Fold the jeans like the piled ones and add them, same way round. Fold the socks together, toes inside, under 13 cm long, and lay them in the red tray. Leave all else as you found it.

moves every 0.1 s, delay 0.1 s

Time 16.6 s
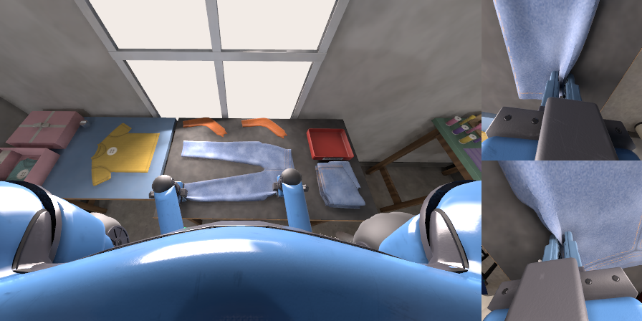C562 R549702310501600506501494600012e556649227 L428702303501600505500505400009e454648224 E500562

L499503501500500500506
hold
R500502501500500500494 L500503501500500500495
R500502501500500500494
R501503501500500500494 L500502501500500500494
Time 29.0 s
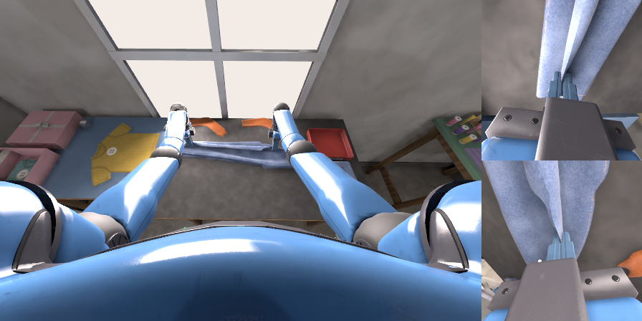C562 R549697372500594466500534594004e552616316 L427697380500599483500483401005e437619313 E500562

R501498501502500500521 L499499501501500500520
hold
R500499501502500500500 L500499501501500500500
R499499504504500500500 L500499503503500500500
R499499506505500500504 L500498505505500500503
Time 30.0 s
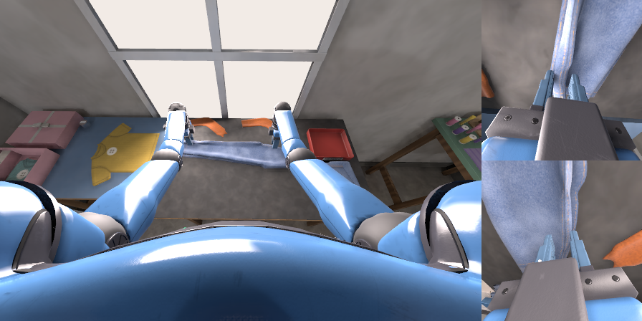C562 R549695378500598479501521598029e552621312 L427696385501600493500493400028e437621311 E500562

R500498511506500500500 L500497512506500500500
R500497511506500500500 L500496512506500500500
R500496512507500500500 L500496512506500500500
R500495510507500500500 L500496511506500500500
R500494507506500500506 L500493509506500500507
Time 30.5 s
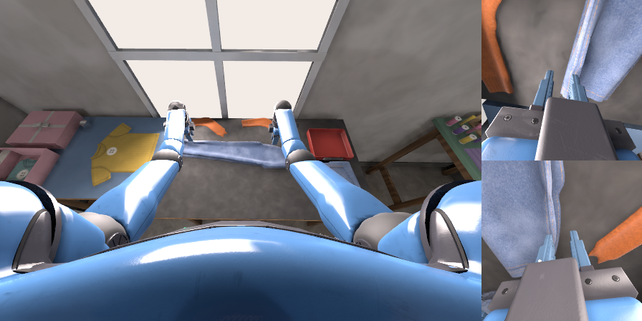C562 R549694384500600491501509600029e552622311 L427694392501600505500505400028e437621311 E500562

R501490505506500500500 L499489506506500500500
R502485503507500500511 L497484504505500500512
R503478503507500500500 L496478502505500500500
R503476502506500500500 L496475502504500500500
R502484501 L498484501502500500500
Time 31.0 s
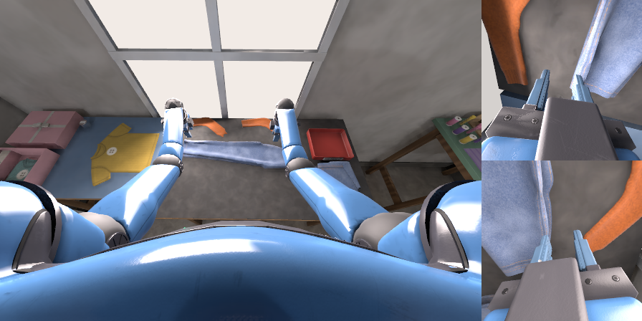C562 R550687387500600504501496600040e553628305 L426687395501599515500515401040e437625307 E500562

R501495500501500499500 L499495500
hold
hold
R505499493499507501503 L498500495499492499503
R511499486499515502505 L497499490498485498504
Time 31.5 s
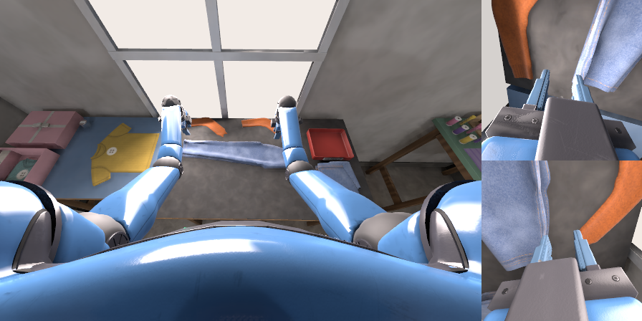C562 R551683387501600507501493600040e553629304 L425683395501599517500517401040e437626306 E500562

R514500483499518502500 L496499488498483497500
R514499484499518502507 L496499488498483497506
R513500485499518502500 L496500488498482497500
R512500486499517502500 L496500490497482497500
R511500487499517502500 L497501490497483497500
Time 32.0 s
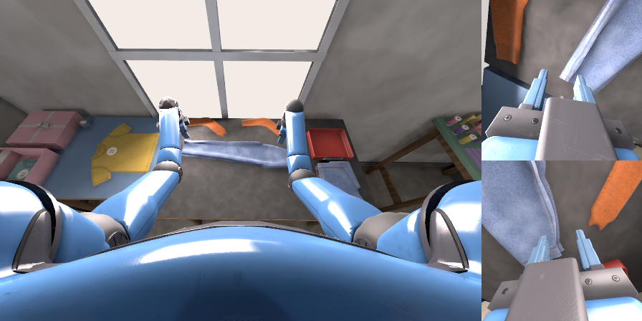C562 R557683380499600505532495595047e556634297 L423682390501599514532513406046e436629303 E500562

R510500487499518501504 L497500490498483497504
R510500487499518501500 L497500490498482497500
R510500487499517502500 L497499491497482497500
R509499488499517502500 L497500491497483497500
R508500489498518502504 L498500491498483497505
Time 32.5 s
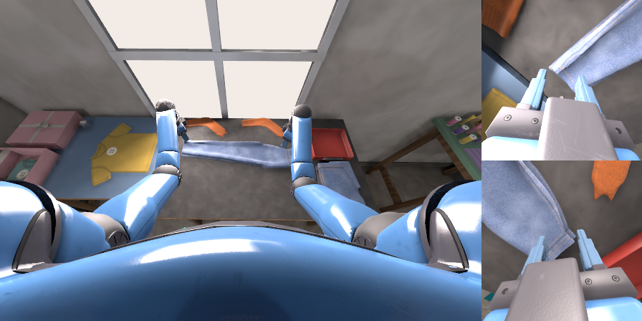C562 R563683372497600504562498579051e558638291 L421683384503600509562505422050e435631301 E500562

R507500490498518502500 L498500492498483497500
R507500491499517502503 L498500493497483497500
R506501491499517501500 L498500493497483497500
R506501491498516501500 L498501493497484498504
R505503492498515501500 L498503493497485499500
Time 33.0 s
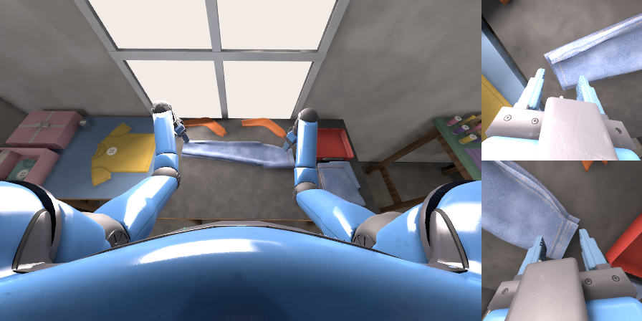C562 R567683367495600503585502553058e560640287 L420683380506600506584498446055e434632299 E500562

R505505492498515501504 L498506493497485499500
R505506492498516501500 L499508494497484499500
R505507493498516501500 L499508494497484499505
R504508494498515501500 L499509494497485498500
R503508494498515502504 L499510495497485498500
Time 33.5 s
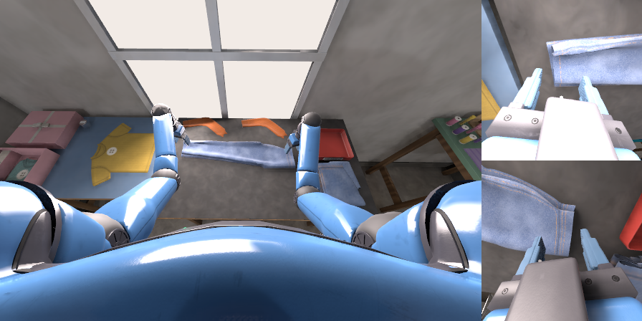C562 R570686363494600501597506525062e561641284 L419686376507600502596494474064e434633297 E500562

R502509494498516501500 L499511495497484499500
R502509495498515501500 L499510496498485499500
R501505497499509501500 L499506497499491499500
R501501499
hold
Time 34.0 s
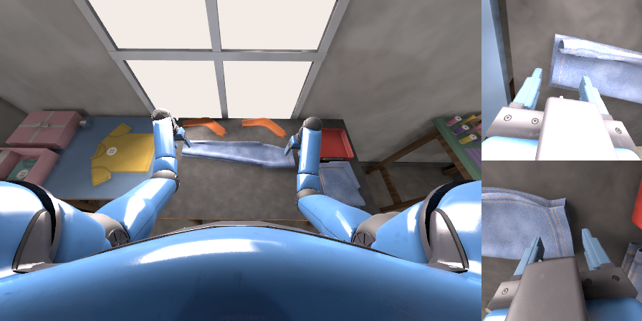C562 R571690360491600500600509499066e561642282 L419691374509600500600491500064e433633297 E500562

hold
R499508500 L500506500
R499515500500500499500 L500513500500500501500
R499517500 L500515499
R499515500500500499500 L500513499
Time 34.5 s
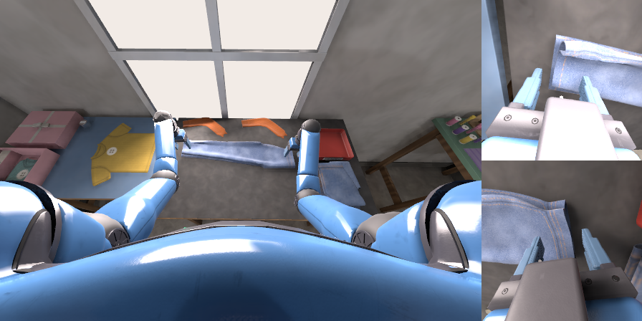C562 R571694360492600500600508499066e561642282 L419695374509600500600491501064e433633297 E500562

R499513499 L499511499500500501500
R500510500501500499500 L499509500
R500508500 L500507500
R500507500 L500506500
R500506499 L500506500
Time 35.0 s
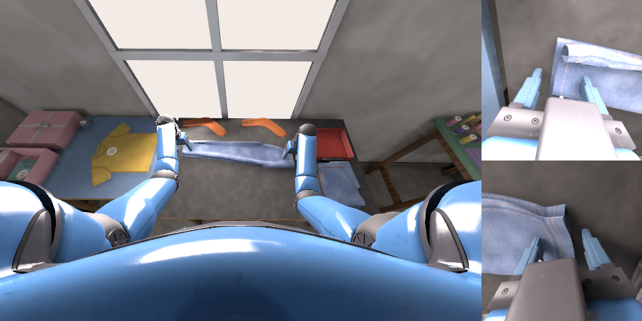C562 R571701360493600500600507499066e561643281 L419701374508600500600492501064e433633297 E500562

R500504499 L500504500
hold
R500502500 L500503500
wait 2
R499502500499500500495 L501503500500500500494
R497502500499500500489 L502502500500500499488
